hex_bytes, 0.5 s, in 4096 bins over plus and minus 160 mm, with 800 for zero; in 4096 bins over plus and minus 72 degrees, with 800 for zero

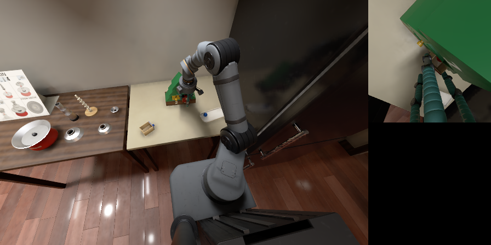R 17 656 611, -3 98 18, -14 -18 97, 64. Camera 1541, 0 84 54, 100 0 0

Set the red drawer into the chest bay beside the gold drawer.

80480F80380080080062E
